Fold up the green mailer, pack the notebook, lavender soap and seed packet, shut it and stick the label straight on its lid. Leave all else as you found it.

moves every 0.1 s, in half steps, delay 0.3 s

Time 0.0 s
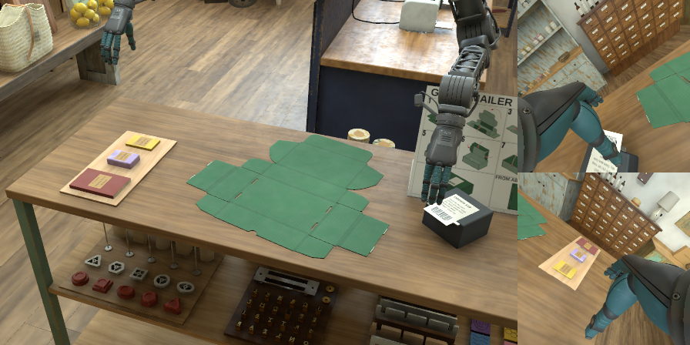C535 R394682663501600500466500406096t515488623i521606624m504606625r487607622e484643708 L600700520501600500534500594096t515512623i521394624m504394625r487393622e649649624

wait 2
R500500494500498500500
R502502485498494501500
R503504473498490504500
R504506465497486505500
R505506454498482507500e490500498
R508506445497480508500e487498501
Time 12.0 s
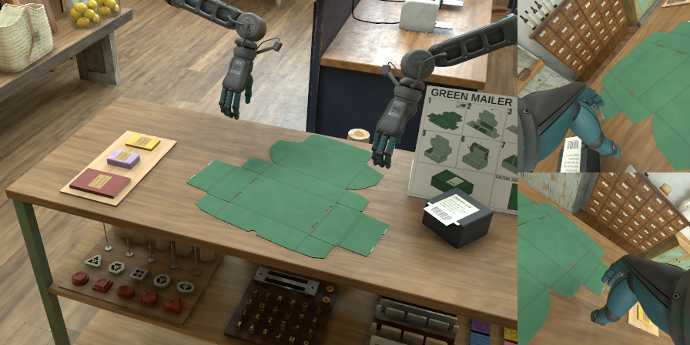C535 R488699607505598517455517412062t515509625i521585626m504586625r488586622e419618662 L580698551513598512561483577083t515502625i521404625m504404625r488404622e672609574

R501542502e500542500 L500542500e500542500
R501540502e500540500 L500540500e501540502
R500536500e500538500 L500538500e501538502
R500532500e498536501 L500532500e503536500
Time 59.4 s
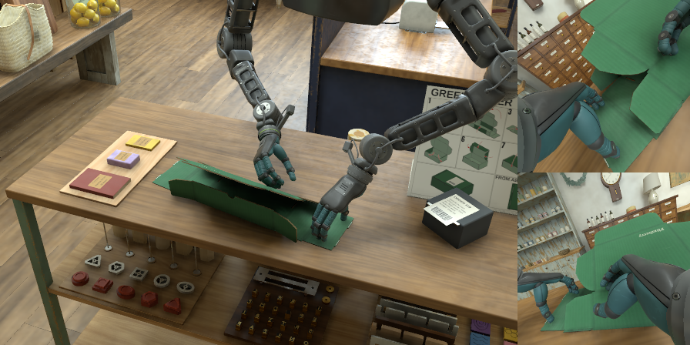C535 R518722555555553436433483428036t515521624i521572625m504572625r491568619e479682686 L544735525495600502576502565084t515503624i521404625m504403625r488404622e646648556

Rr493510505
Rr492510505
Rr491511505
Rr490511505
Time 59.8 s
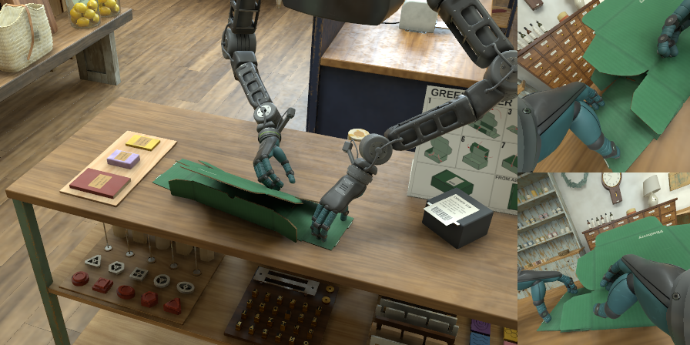C535 R518724554554553435433481428036t515521624i521572625m505573625r492567618e482682687 L544735524495600502576502565084t515503624i521404625m504404625r488404622e646648556

Rr490511505
Rr489511505 Lm500501502
Rr489512505
Rr488513505
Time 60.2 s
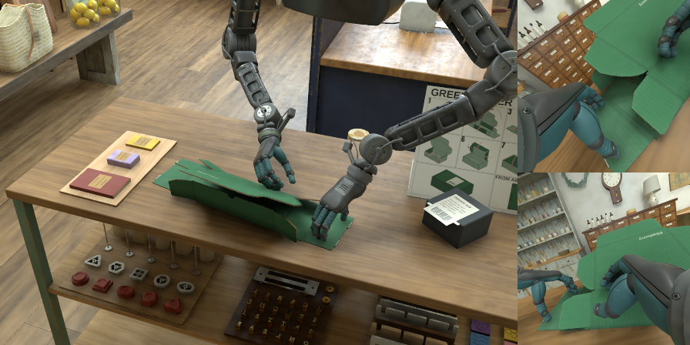C535 R518724554554553435433481428036t515521624i521572625m505573625r491569619e482683687 L544735524496600502576502565084t515503624i521404625m504403625r488404622e646648556

Rr488513504
Rr488513504
Rr487514503
Rr486514503
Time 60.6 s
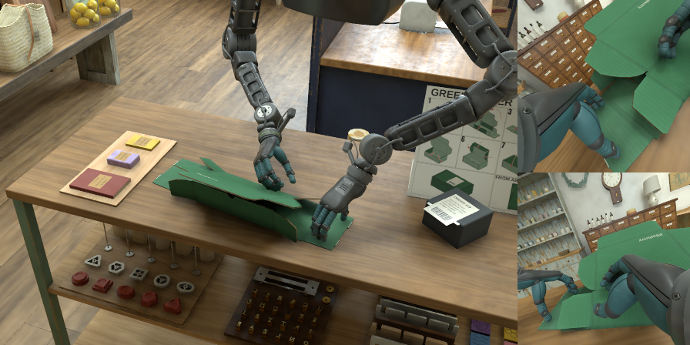C535 R518724554554553435433481428036t515521624i521572625m504572625r490570621e482683687 L544735524495600502576502565084t515503624i521404625m504403625r488404622e646648556

Lm501502502
hold
Rr487515503
hold
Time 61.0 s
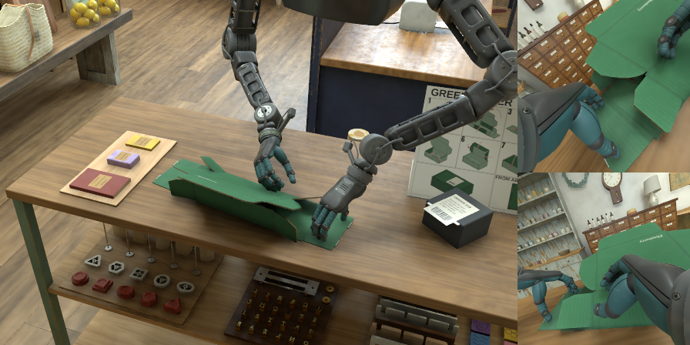C535 R518724554554553435433481428036t515521624i521572625m504572625r488570622e482683687 L544735524495600502576502565084t515503624i521404625m504403625r488404622e646648556

Rr487516502
Rr488516502
Rr488516502 Lt498485501
Rr489516502
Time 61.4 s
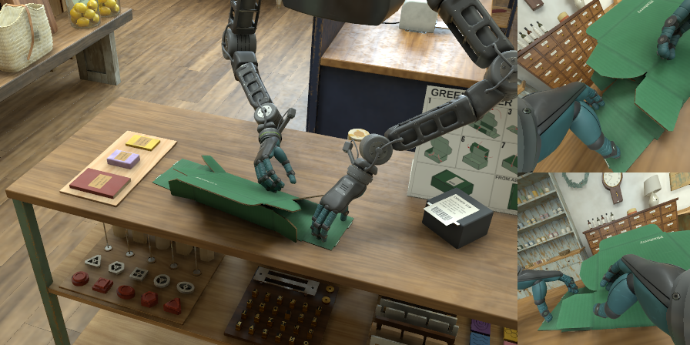C535 R518724554554553435433481428036t515521624i521572625m504572625r487570622e482683687 L544735524495600502576502565084t515503624i521404625m504404625r488404622e646648556

hold
Rr489516502 Lt498486501
Lm500502501
R492538507r490516503
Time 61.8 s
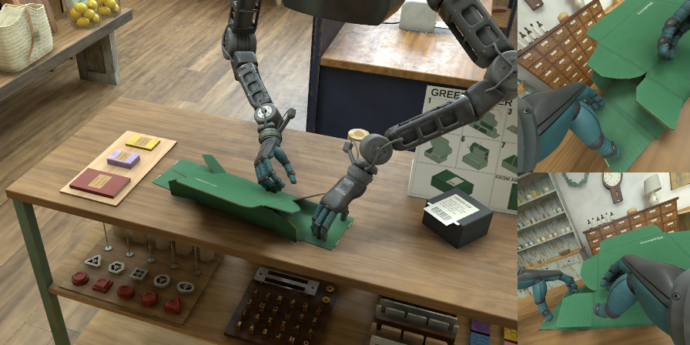C535 R518724554555553435433481428036t515521624i521572625m504572625r486572621e482683687 L544735524495600502576502565083t515502624i521404625m504404625r488404622e646648556

R492540507507500496500
R492544507r491516503
R492544507
hold
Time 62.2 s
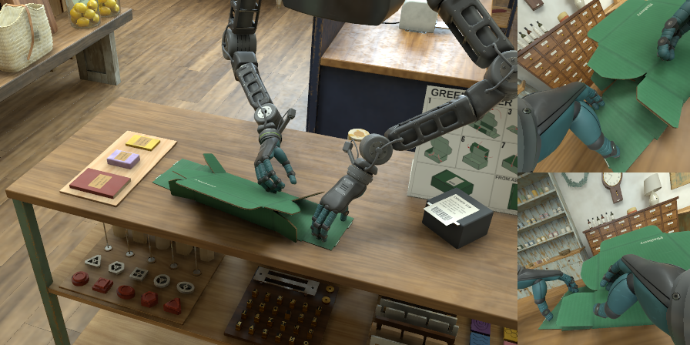C535 R519724554555553435433481428036t515521624i521572625m504572625r486572621e482683687 L544735524495600502576502565083t515502624i521404625m504404625r488404622e646648556

R494542505 Lm500502502
Lt498487501
hold
Lt499487501
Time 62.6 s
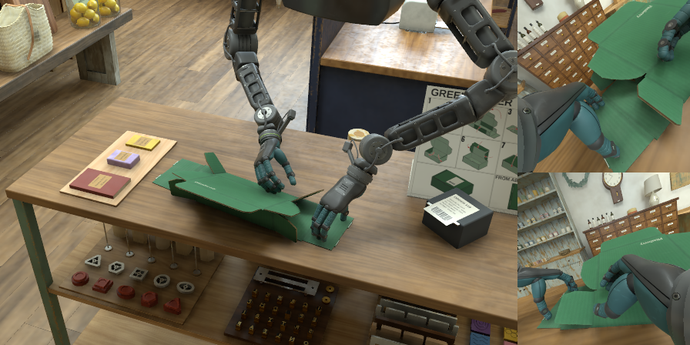C535 R518725554554553435433480428036t515521624i521572625m504572625r488573621e483683687 L544735524495600503576502565083t515502624i521404625m504404625r488404622e646648556

hold
Rr489515503 Lm500503501
hold
hold
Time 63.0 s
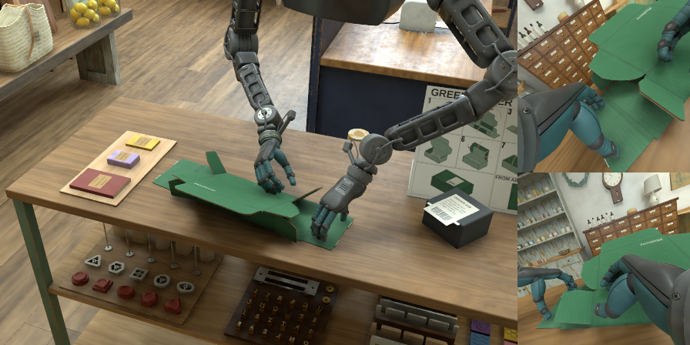C535 R518725554554553435433480428036t515521624i521572625m504572625r488573621e483683687 L544735524495600502576502565083t515502624i521404625m504404625r488404622e646648556

Rr489514503
hold
Rr489513503 Lt499488502m500503502
hold
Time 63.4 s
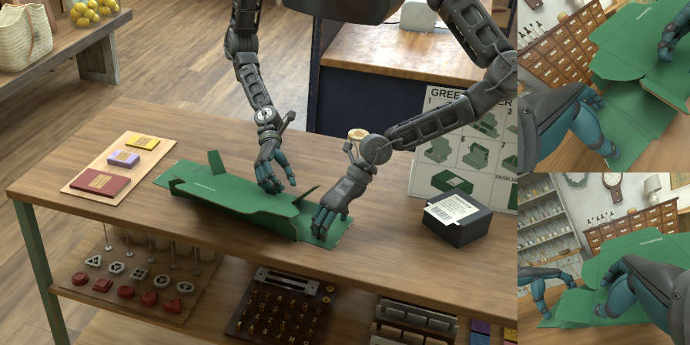C535 R518726554554553435433481428036t515521624i521572625m504572625r488574621e484683687 L544735524495600503576502565083t515502624i521404625m504404625r488404622e646648556

Rr489512503
Lt499488501
Rr489511502
Rr490510502
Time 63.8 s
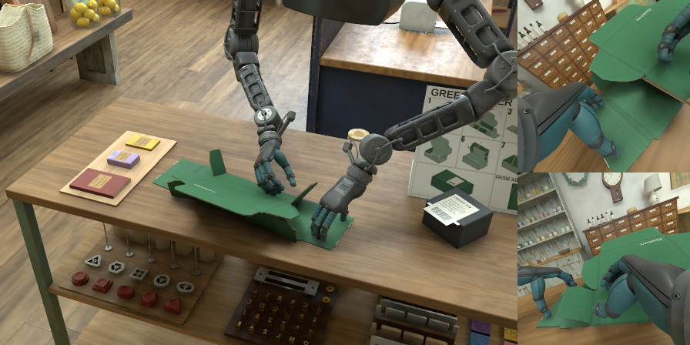C535 R518726554555554435433481428036t515521624i521572625m504572625r487575622e484683687 L544735524495600503576502565083t515502625i521404625m504404625r488404622e646648556

hold
Rr491509502 Lt499489501
hold
Rr491508501
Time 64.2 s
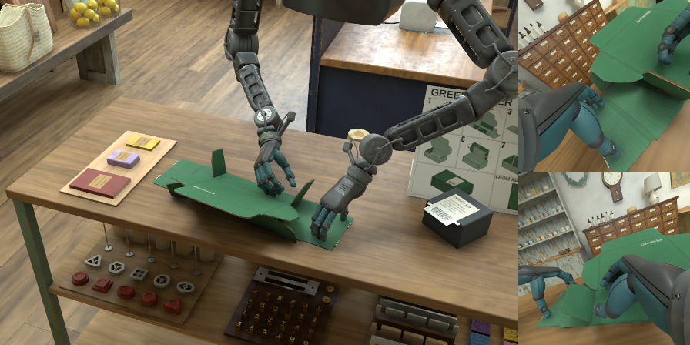C535 R518726554555554436433481428036t515521624i521572625m504572625r487575623e484683686 L544735524495600502576502565083t515502625i521404625m504404625r488404622e646648556

Rr492508501
Rr492507501
Lm500502501
Rr493506502 Lt499490500
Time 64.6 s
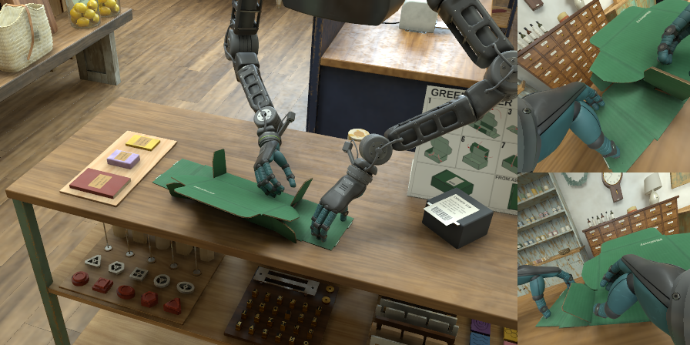C535 R518727554555553436433481428036t515521624i521572625m504572625r487575623e484683686 L544735524495600502576502565083t515503625i521404625m504404625r488404622e646648556

hold
Rr493505502 Lm500501501
R495524510
R492508518505500493500e476496505
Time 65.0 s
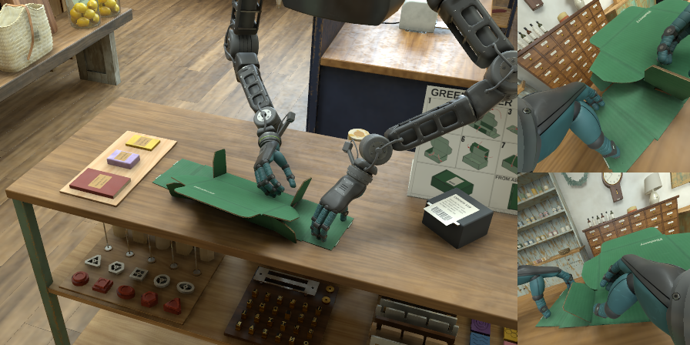C535 R518727553555553436433481428036t515521624i521572625m504572625r487575622e484683686 L544735524495600502576502565083t515503625i521404625m504404625r488404622e646648556

R490488528503502492500r494504501e462490517
R491472535e463488524
R500462537500500494500r497501500e473486529 Lt499489502
R511466540r499499500
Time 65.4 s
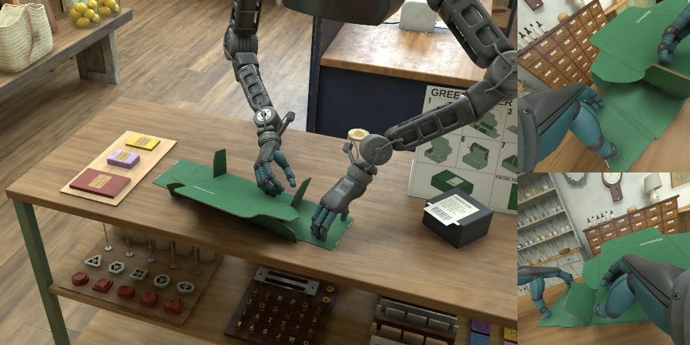C535 R518726554556553436433482427036t515521624i521572625m504572625r486576623e482683687 L544735524495600502576502565084t515503624i521404625m504404625r488404622e646648556

R520476544r501498500
R525488544502498496500r503496499
R521498543503496497500r505496499
R513504542503494497500r504497499 Lm501502502
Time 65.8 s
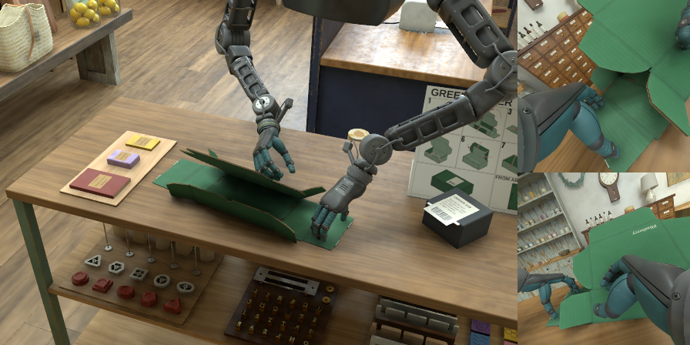C535 R518719561556552436432485428036t515521624i521572625m504572625r481578623e476680693 L544735524495600503576502565084t515503624i521404625m504404625r488404622e646648556

R504506541502494496500r504498499
R489510545502492493500
R475510551501490492500e472476538
R466510556501490492500
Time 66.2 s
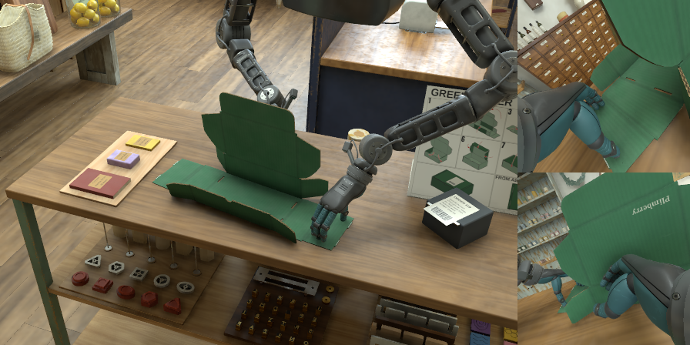C535 R523718570559552438434487426036t515521624i521572625m504572625r485573622e476678700 L544735524496600503576502565083t515502625i521404625m504404625r488404622e645648556

R469510556502490490500
R480506538502492493500 Lm500501501
Lt499490501
hold
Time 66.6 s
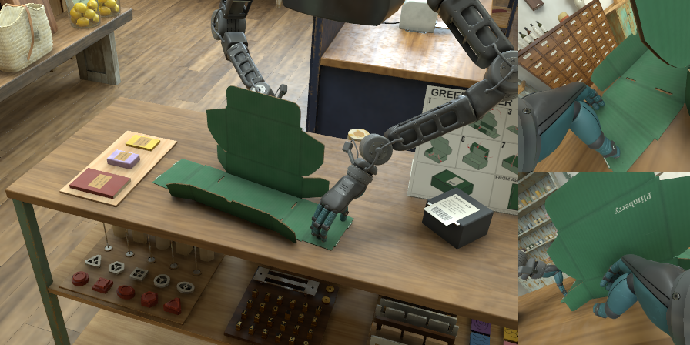C535 R519719581566549442438491422036t515521624i521572625m504572625r487572621e472673709 L544735524495600502576502565083t515502625i521404625m504404626r488404622e646648556

hold
hold
hold
R500502503
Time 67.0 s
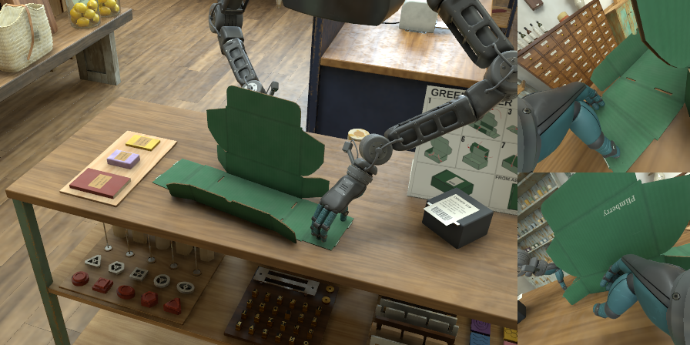C535 R516720585569547445441493420036t515521624i521572625m504572625r487572621e470670712 L544735524495600502576502565083t515502625i521404625m504404625r488404622e646648556

R501504504 Lt499491500
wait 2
R498500501 Lt499491501
hold
R491500511503496497500t500497500i500503500m500503500r500503500 L508516506t499496502i500495500m500495501r500495500
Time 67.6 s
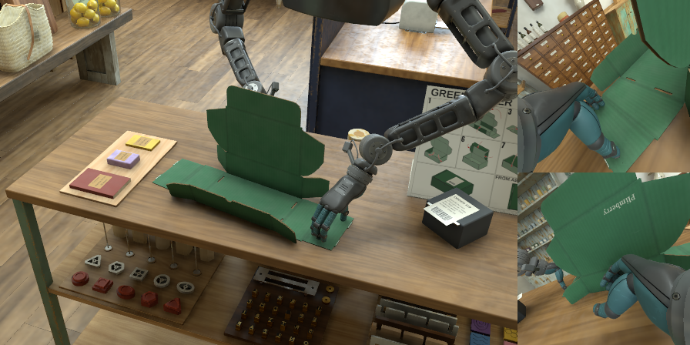C535 R517720586569547445441493420036t515521624i521572625m504572625r487572621e471671712 L544735524495600502576502565084t515503624i521404625m504404625r488404622e646648556

R471502528513488494500 L511492506t499497502m500494501
R452502539522482492500 L507474502502508499500t499500501m499495501
R443502542525480492500 L495468497501518502500t500505499i500499500r500498500
R446504542523478490500 L490476495501526502500t501507499m500500499
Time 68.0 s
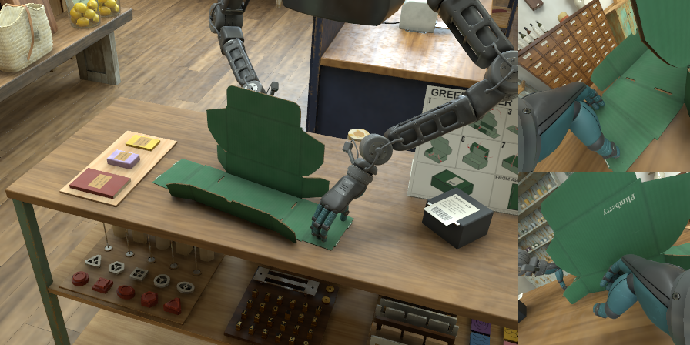C535 R516720586570547446441495419037t515521624i521573625m504573625r487573622e468670712 L545735524495600503576502565083t515501625i521403625m504403625r488403622e646648556

R449504545525478489500 L490490501502532499500
R446504545523480490500 L486496502500536500500
R445504540522480492500 L484498500501538502500
R443506542520482493500 L486498499503536500500
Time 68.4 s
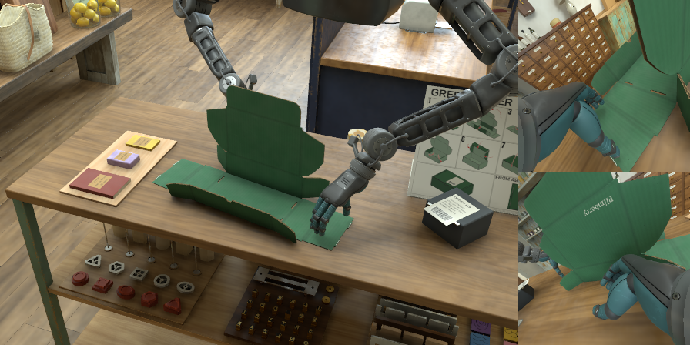C535 R506721596580549465454512412042t515518624i521575625m504575625r487575622e441655705 L545730525496600504583501556090t514504625i521399625m504398626r487398622e647643553

R434502539517488498500 L485498498500536500500
R426502540513492502500e478444506 L481498503500538500500
R421502540508494506500 L481500506502538499500
R431502534507496508500 L474500510500538500500
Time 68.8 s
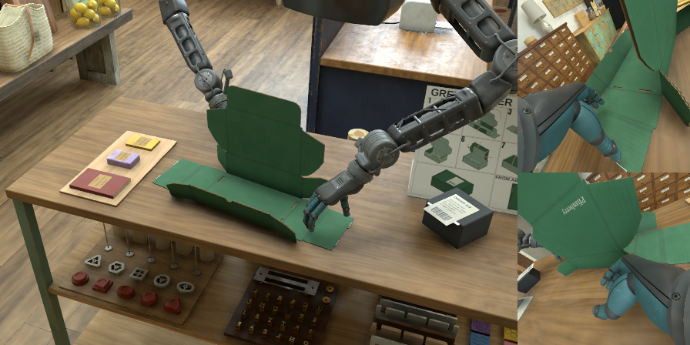C535 R495722606587548485469529410042t515518624i521575625m504575625r487575622e426637697 L542729525498600506595500531093t515507625i521399625m504399625r487398622e643638548

R459500517 L458502518501538502500
L440504529501538502500e443520483
L424506537498538501500e430524484
L412506545497538503500e420528488
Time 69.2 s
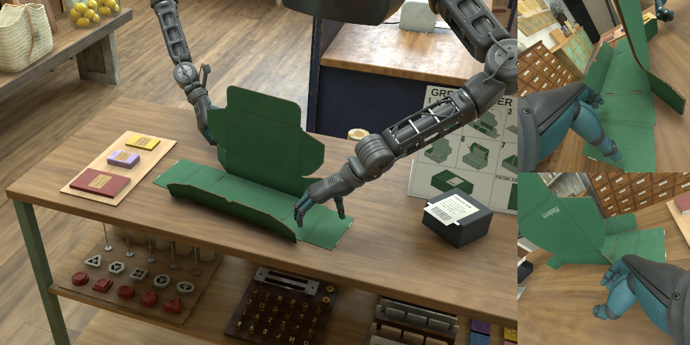C535 R479722614585552492471535411042t515518624i521575625m504575625r487575622e423626700 L537729526500600506600500503093t515507625i521399625m504399625r487398622e637637543

L406506550498538504500
L407506549498538504500
L412508545497536503500
L427512538498528501500
